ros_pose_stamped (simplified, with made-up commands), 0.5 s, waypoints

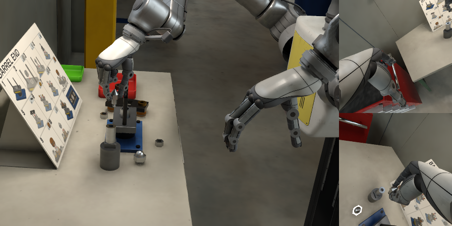R 663 95 202, 1 0 -100, 86 52 1, 7, tips 16 33 134, 17 66 136, 7 47 70, -11 45 62. L 417 531 319, 0 0 -100, -100 0 0, 104, tips 9 10 133, 25 -112 135, 7 -113 135, -11 -113 131. Base. Camera 725 1292 750, -16 -88 -44, -99 13 8
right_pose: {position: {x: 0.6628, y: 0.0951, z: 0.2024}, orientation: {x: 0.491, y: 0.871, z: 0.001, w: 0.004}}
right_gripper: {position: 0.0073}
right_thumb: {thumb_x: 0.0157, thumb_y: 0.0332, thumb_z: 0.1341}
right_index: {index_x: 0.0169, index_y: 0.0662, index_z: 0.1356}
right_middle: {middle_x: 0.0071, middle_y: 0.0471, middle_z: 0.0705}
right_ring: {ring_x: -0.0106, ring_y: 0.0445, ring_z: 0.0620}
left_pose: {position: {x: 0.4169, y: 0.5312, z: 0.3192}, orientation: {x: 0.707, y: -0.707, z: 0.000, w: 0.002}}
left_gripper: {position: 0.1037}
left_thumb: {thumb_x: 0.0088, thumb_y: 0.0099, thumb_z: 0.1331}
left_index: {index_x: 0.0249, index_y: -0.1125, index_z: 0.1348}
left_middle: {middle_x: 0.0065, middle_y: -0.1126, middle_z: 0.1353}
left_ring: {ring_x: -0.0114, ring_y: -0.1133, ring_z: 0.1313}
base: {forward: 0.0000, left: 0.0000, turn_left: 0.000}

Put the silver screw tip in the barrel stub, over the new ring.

right_pose: {position: {x: 0.6301, y: -0.0119, z: 0.2065}, orientation: {x: 0.336, y: 0.942, z: -0.001, w: 0.001}}
right_gripper: {position: 0.0000}
right_thumb: {thumb_x: 0.0173, thumb_y: 0.0504, thumb_z: 0.1283}
right_index: {index_x: 0.0191, index_y: 0.0498, index_z: 0.1303}
right_middle: {middle_x: 0.0071, middle_y: 0.0485, middle_z: 0.0676}
right_ring: {ring_x: -0.0111, ring_y: 0.0464, ring_z: 0.0605}
left_pose: {position: {x: 0.4169, y: 0.5305, z: 0.3194}, orientation: {x: 0.707, y: -0.707, z: 0.000, w: 0.002}}
base: {forward: 0.0001, left: -0.0001, turn_left: 0.000}
